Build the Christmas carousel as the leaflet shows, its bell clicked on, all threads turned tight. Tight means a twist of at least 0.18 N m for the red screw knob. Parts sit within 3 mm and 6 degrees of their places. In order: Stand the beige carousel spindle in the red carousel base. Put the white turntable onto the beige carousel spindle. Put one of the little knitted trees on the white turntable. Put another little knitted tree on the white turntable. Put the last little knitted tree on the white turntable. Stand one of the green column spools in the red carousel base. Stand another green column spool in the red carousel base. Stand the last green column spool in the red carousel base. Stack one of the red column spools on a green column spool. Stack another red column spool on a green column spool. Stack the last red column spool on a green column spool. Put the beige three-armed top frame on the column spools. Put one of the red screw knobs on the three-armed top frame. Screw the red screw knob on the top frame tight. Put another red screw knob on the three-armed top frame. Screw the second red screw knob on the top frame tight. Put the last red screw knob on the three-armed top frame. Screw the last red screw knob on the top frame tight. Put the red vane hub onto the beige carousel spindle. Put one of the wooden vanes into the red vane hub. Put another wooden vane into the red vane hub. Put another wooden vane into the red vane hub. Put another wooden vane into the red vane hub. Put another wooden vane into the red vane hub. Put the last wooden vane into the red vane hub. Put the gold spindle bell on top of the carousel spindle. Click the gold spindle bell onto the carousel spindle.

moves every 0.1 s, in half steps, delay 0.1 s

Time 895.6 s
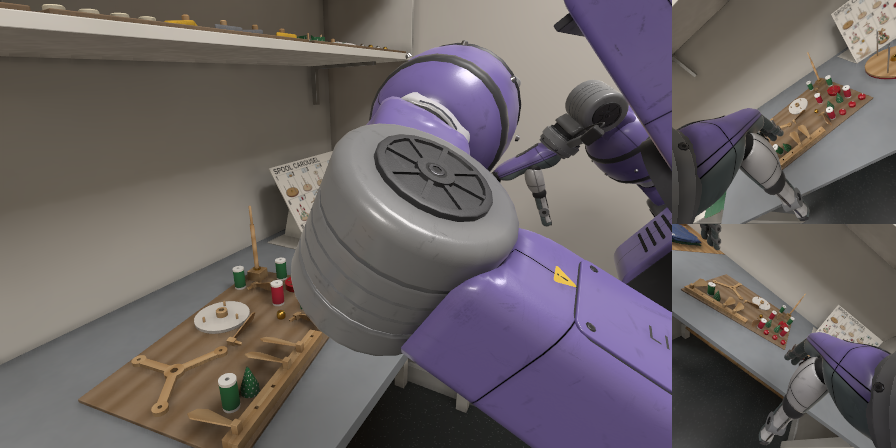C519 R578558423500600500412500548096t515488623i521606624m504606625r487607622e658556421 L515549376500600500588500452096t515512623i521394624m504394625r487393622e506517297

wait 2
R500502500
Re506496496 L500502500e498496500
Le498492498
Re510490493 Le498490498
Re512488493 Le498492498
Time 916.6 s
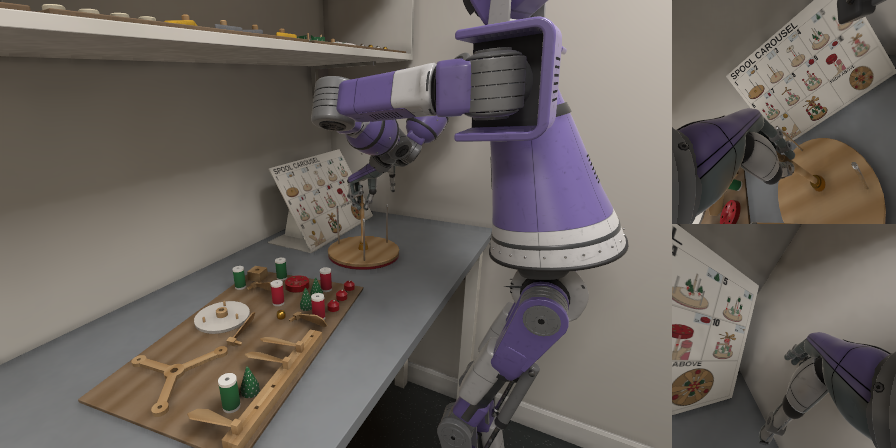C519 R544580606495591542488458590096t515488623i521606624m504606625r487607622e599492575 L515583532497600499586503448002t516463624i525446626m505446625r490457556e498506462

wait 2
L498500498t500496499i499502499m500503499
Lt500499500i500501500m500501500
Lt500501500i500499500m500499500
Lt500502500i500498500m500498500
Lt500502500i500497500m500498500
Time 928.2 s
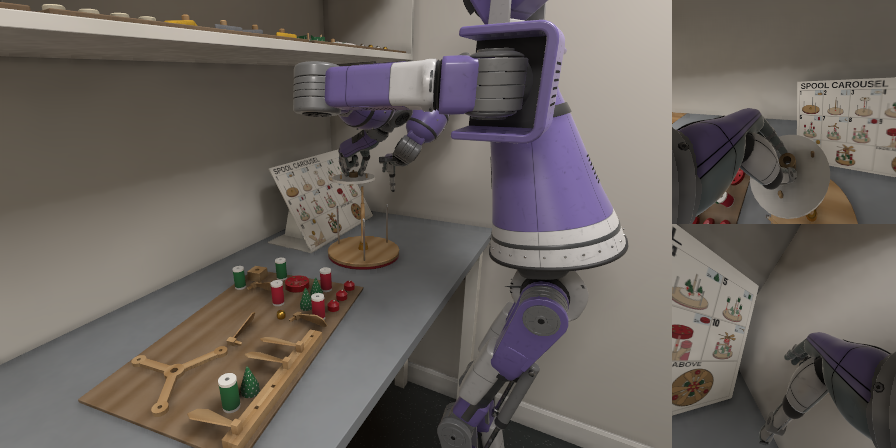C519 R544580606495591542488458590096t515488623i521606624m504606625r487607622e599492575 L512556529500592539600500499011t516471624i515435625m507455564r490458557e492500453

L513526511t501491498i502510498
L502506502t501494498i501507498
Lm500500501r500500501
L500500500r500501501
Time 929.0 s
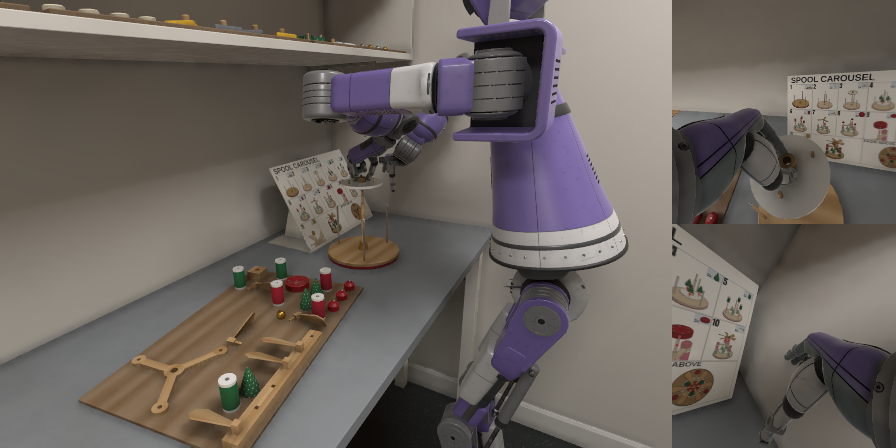C519 R544580606495591542488458590096t515488623i521606624m504606625r487607622e599492575 L515562531500592539600500498012t516472624i515436625m507455564r490458557e494504455

L502522500
L502528500500500500500
L500534500
L498538500
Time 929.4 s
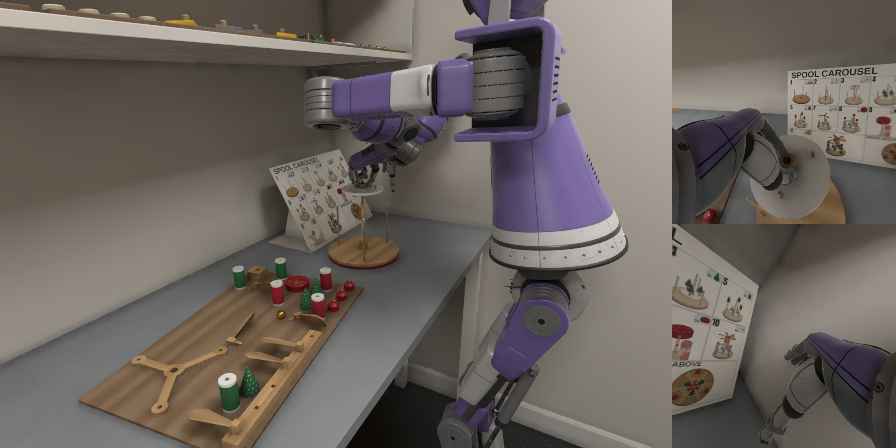C519 R544580606495591542488458590096t515488623i521606624m504606625r487607622e599492575 L515567531500592539600501499012t516472624i515436625m507455564r490458557e494508456

L500536500
L500524500
hold
hold
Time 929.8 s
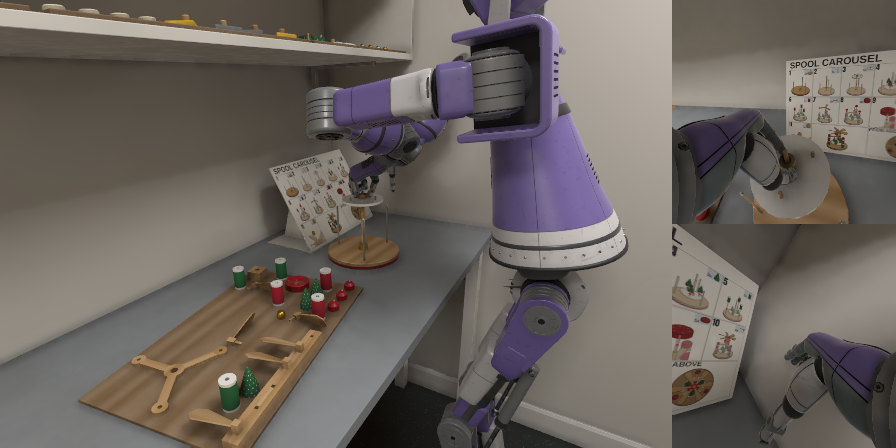C519 R544580606495591542488458590096t515488623i521606624m504606625r487607622e599492575 L515574531500592539600501499012t516472624i515436625m507455564r490458557e495511456

hold
L500502500
L498504500500500498500
L498508500
L498508500
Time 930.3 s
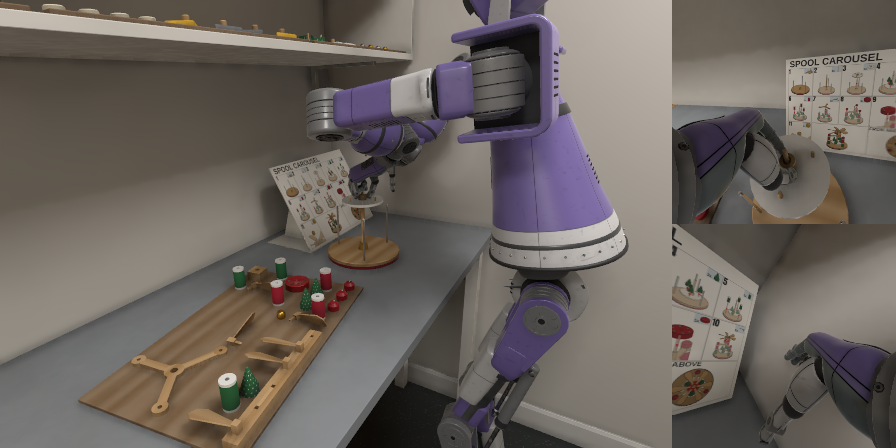C519 R544580606495591542488458590096t515488623i521606624m504606625r487607622e599492575 L515575531500592539600500499012t516472624i515436625m507455564r490458557e495512456

L500508500
L502508500e502518496
L502508500e501526492
L500508500e501524492
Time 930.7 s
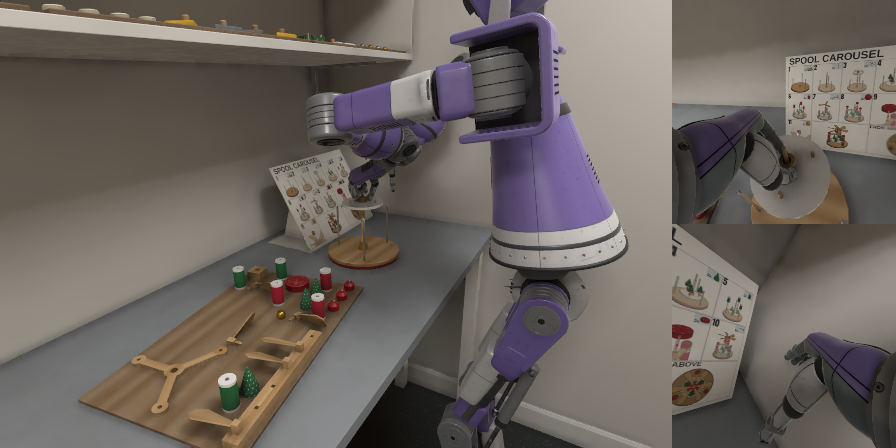C519 R544580606495591542488458590096t515488623i521606624m504606625r487607622e599492575 L515576531501592539600500499012t516472624i515436625m507455564r490458557e495515455

L500508500e502516496
hold
hold
hold
L500512498
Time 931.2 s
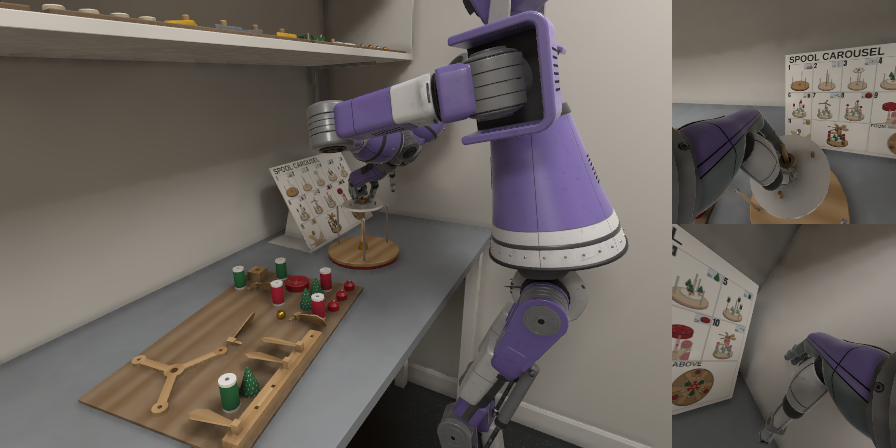C519 R544580606495591542488458590096t515488623i521606624m504606625r487607622e599492575 L515577531500592539600500499012t516472624i515436625m507455564r490458557e495517454

L498526498498500502500
L498542500
L500556502e513552491
L502564500
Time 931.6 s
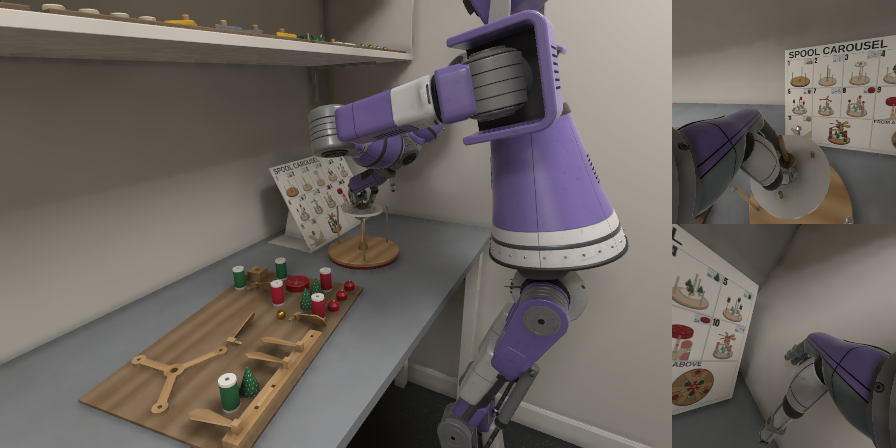C519 R544580606495591542488458590096t515488623i521606624m504606625r487607622e599492575 L515585531500592538600501499012t516472624i515436625m507455564r490458557e497524454

L500568498t500492498e517556489
L500568498t500490498i501509498e521558487
L500564498t500489497i502511497r500499499
L500552500t501488497i502512497m500500499
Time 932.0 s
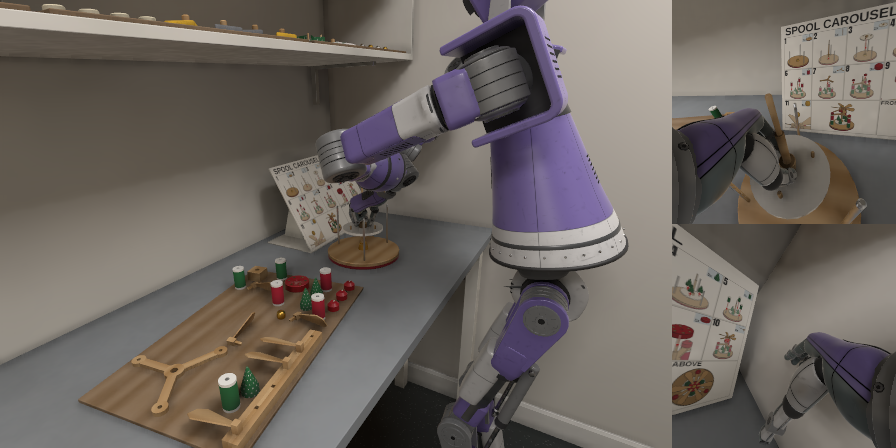C519 R544580606495591542488458590096t515488623i521606624m504606625r487607622e599492575 L515599531500592538600501499011t515471624i515435625m507455564r490458557e502536452

L502544500t501487497i502514496
L500522500t501485496i502516495
Lt501487497i502513496
L500502500t501489497i502511497
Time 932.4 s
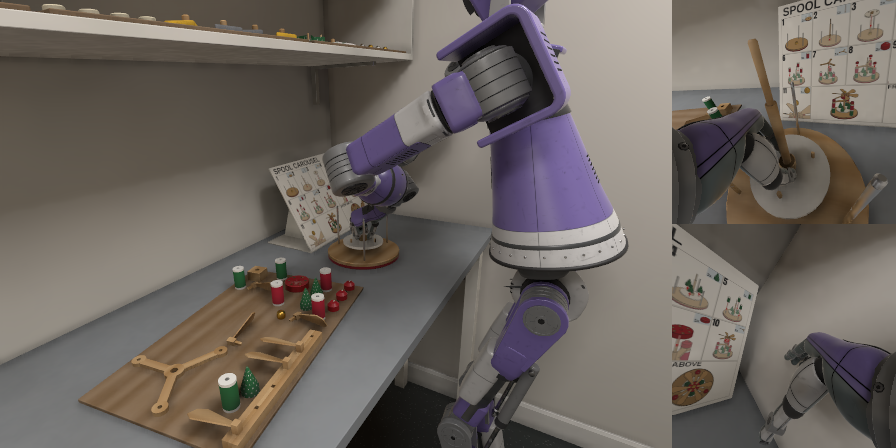C519 R544580606495591542488458590096t515488623i521606624m504606625r487607622e599492575 L515607531500592539600501499011t515471624i515436625m507455563r490457556e504539452

L500502500t501494499i501506499
Lt501493498i501507498
Lt500491498i501509498
Lt500492498i501508498
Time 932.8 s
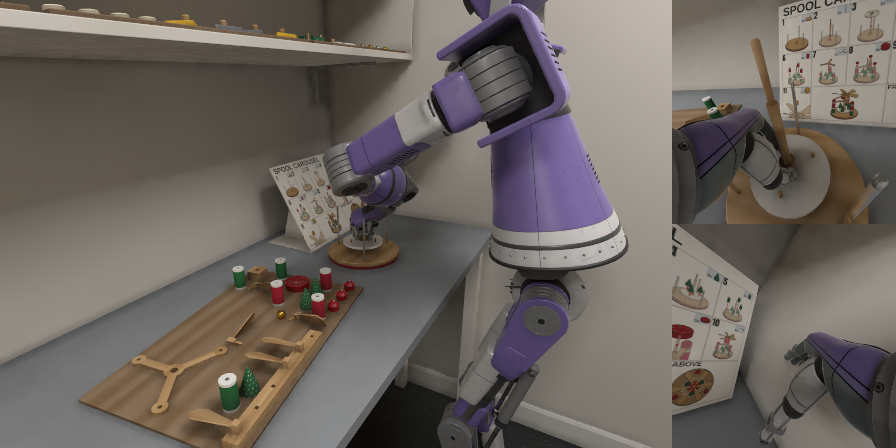C519 R544580606495591542488458590096t515488623i521606624m504606625r487607622e599492575 L515607531500592539600501499011t516472624i515436625m507455563r490457556e504539452

Lt500497499i500503499
Lt500501500i500499500
Li500498500
Lt500502500i500498500
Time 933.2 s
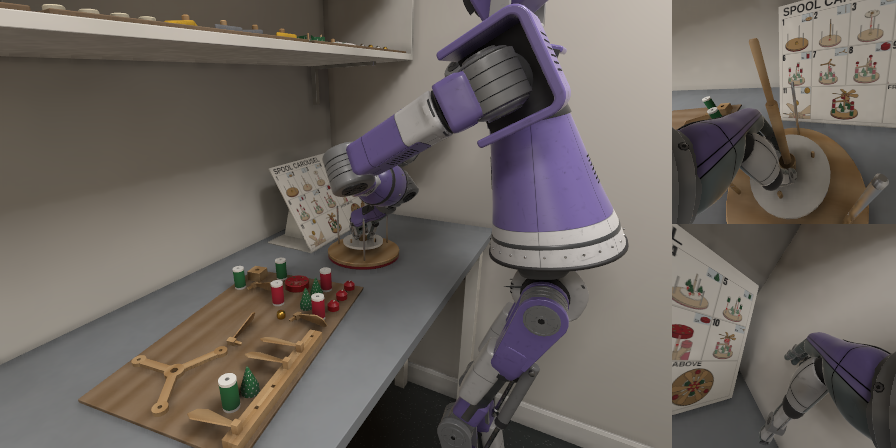C519 R544580606495591542488458590096t515488623i521606624m504606625r487607622e599492575 L515607531500592539600501499014t516473624i515434625m507455563r490457556e504539452

Lt500503500i500497500
Lt500506500i500494500m500500501r500501501
Lt499509500i500491500m500501505r500502505
Lt499509500i500492500m500501506r500501505
Li500494500m499500506r500501505
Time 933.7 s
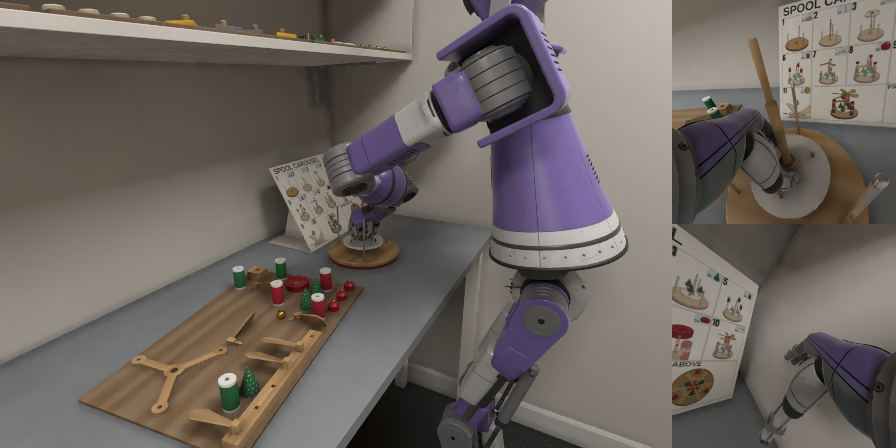C519 R544580606495591542488458590096t515488623i521606624m504606625r487607622e599492575 L515607531500592539600501499024t516480624i515426625m507456567r490458560e504539452

L500500500t499505501m499500506r500501505
L500488500t500499500i500501500m500500506r500501505
L500474500t500491499i500508499m500500502r500501502
L498466500t501484498i501514498m500500497r500500497e488480503
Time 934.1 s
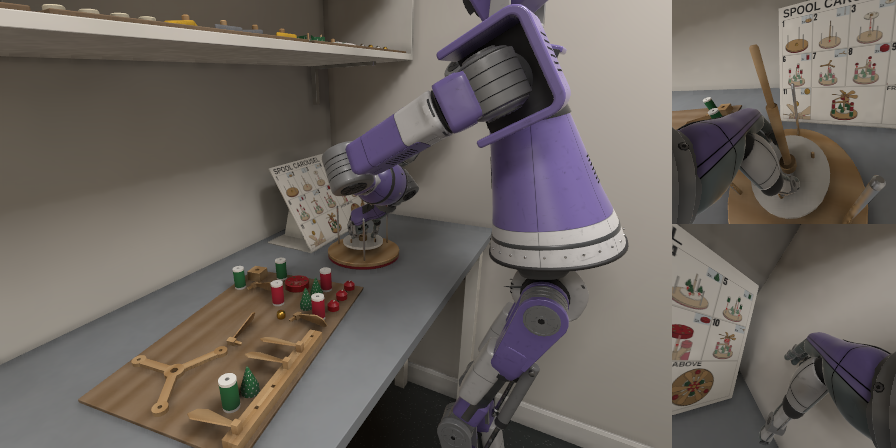C519 R544580606495591542488458590096t515488623i521606624m504606625r487607622e599492575 L515604531500592539600501499024t515480624i515427625m506456574r490459565e503538451

L500464500t500500501i500500501m500500501r500500501e488478503
L499458490t500505501m500500502e484478493
L497450478498502500500i499494501e477472483
L489438461496502498500e468464470
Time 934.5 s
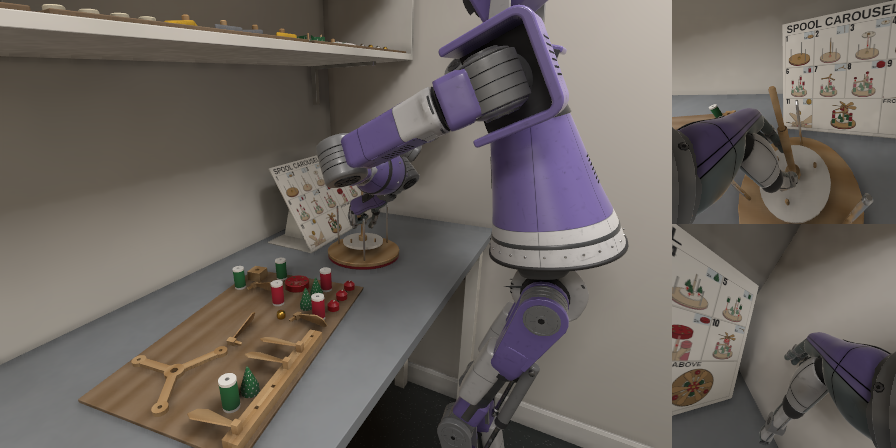C519 R544580606495591542488458590096t515488623i521606624m504606625r487607622e599492575 L515595529500592538600501498023t515479624i515427626m506456574r490460566e499532450

L482428443494504498500e459458455
L473432428494504500500e456454437
L467444418494504500500e459456422
L458458410492506501500e464458408
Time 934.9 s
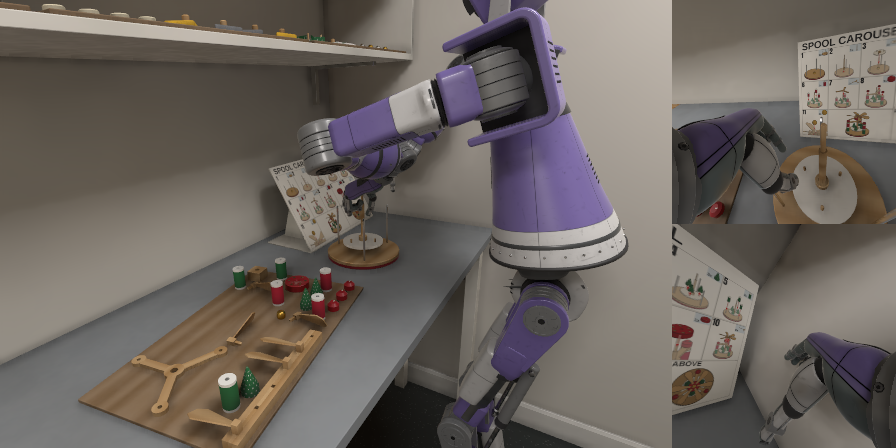C519 R544580606495591542488458590096t515488623i521606624m504606625r487607622e599492575 L509580513501594535600501496023t515480624i515427625m506456574r490459566e490523436

L452476407492506501500e471462398
L448492407492504501500e483468391
L446504407492506499500e493472388
L444518407492506499500e503478386
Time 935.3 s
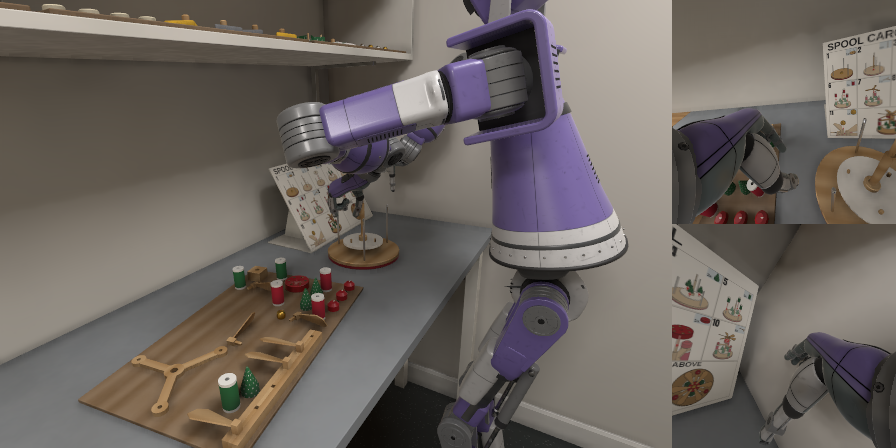C519 R544580606495591542488458590096t515488623i521606624m504606625r487607622e599492575 L498578493502596529600500491023t515480624i515427625m506456574r490459566e486515412

L446530411492506501500e513486395
L447542417492504503500e520490407
L451556423492504501500
L456568433494504500500
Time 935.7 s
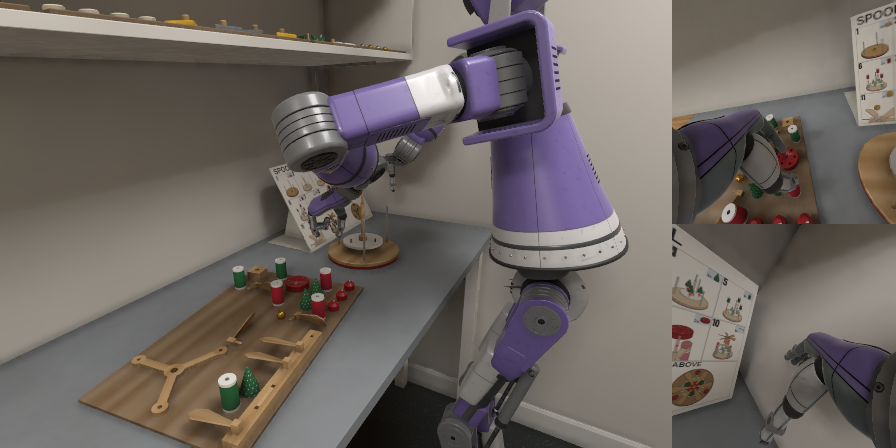C519 R544580606495591542488458590096t515488623i521606624m504606625r487607622e599492575 L487587474503597523599500487023t515480624i515427625m506456574r490459566e490514392

L464576444496504500500
L476572463496502500500
L489560483e502518506
L496536494498500500500
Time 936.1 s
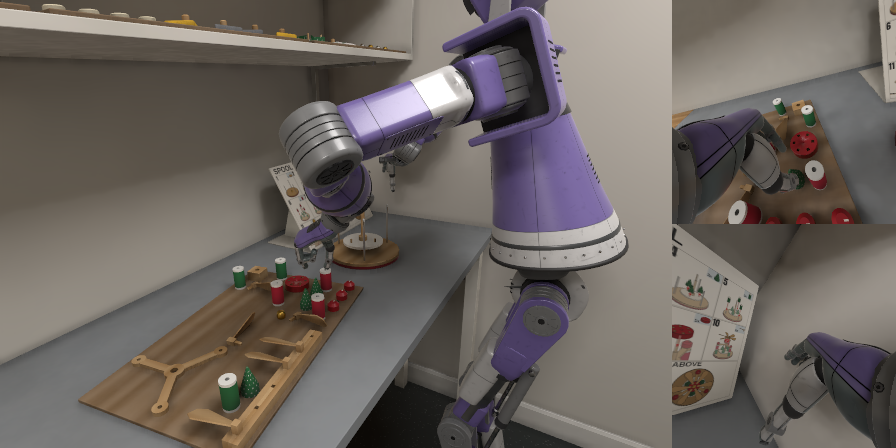C519 R544580606495591542488458590096t515488623i521606624m504606625r487607622e599492575 L482602465503598521599500485023t515480624i515427625m506456574r490459566e493518387

hold
L500502500500500500500
hold
L500502500
L500516498
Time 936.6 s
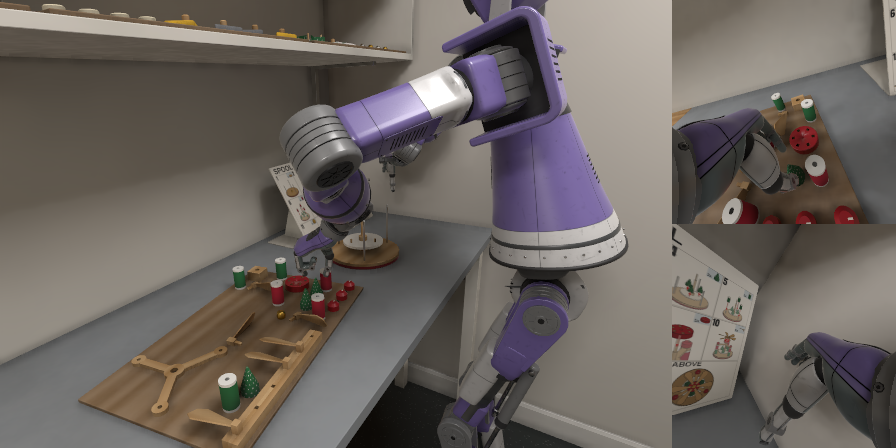C519 R544580606495591542488458590096t515488623i521606624m504606625r487607622e599492575 L481604465503598520599500485023t515480624i515427625m506456574r490459566e493518388

L500534496
L500542498
L502540500
L500524500
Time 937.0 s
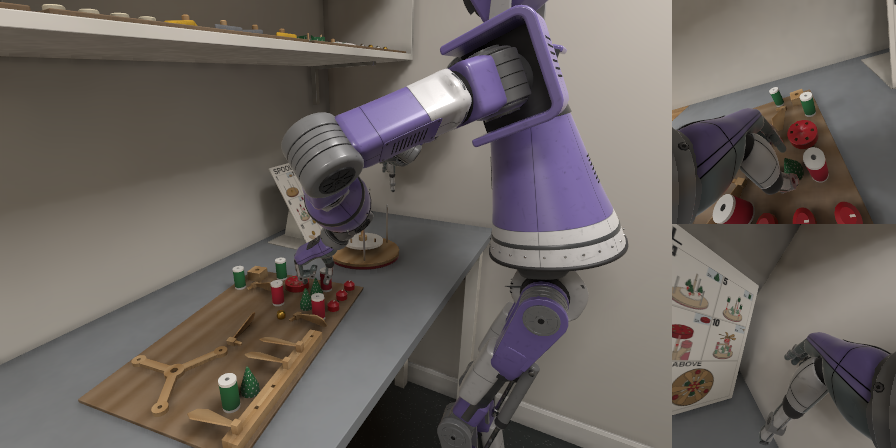C519 R544580606495591542488458590096t515488623i521606624m504606625r487607622e599492575 L481611464504598520599500485023t515480624i515427625m506456574r490459566e493523390

L500510500
hold
hold
Lt500497500i500502500
Lt500495500i500505500
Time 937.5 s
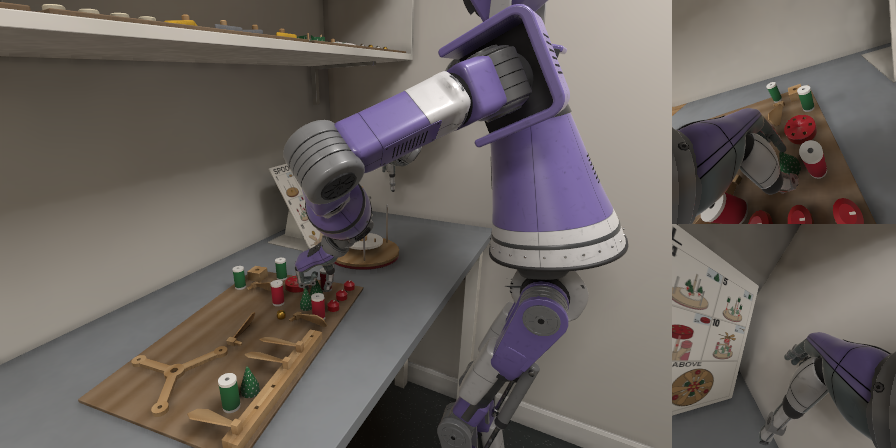C519 R544580606495591542488458590096t515488623i521606624m504606625r487607622e599492575 L481613465503598520599500485023t515479624i515428625m506456574r490459566e493524390

Lt500495500i500505500
Lt500496500i500505500
Lt500496500i500505500
Li500505500
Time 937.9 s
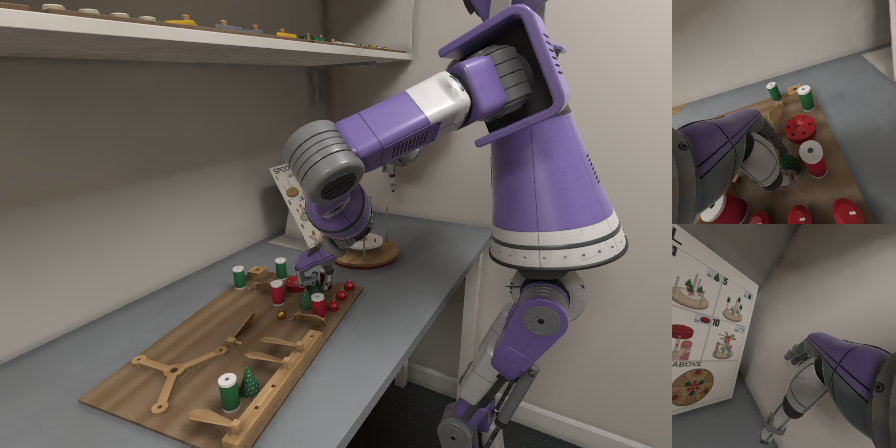C519 R544580606495591542488458590096t515488623i521606624m504606625r487607622e599492575 L481613465503598520599500485014t516474624i515434626m506456574r490459566e493524390

Lt499496500i500505500
Lt499496500i500506500
Lt500499499i500503499
Lt501495499i501507498m500500499r500500498
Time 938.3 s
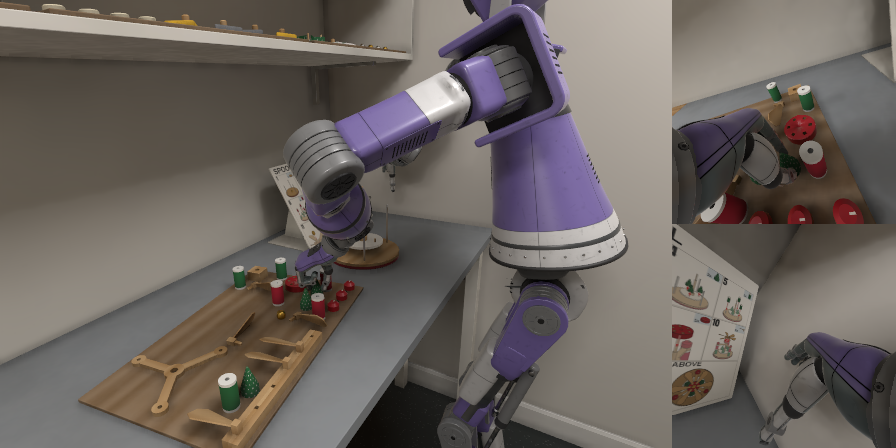C519 R544580606495591542488458590096t515488623i521606624m504606625r487607622e599492575 L481613465503598520599500485011t515472625i515437626m506456574r490459566e493523390

L500500500t501490497i502510496m500500497r500500497
L500490500
L500478500t501488497i501509497m500500497r500500497
L500472500m500500497r500500497e495482492
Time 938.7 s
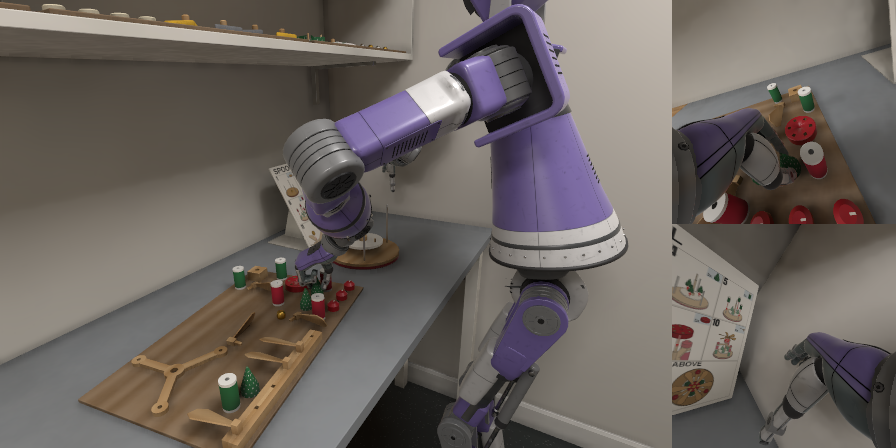C519 R544580606495591542488458590096t515488623i521606624m504606625r487607622e599492575 L481611465503598520599500485010t515471624i516438625m506456571r490459563e493522389

L500470500t501489498m500500497e495480492
L500460498m500500497r500500497e499476484
L500444496e503470478
L504426504500502500500t501490497m500500497r500499497e501466480
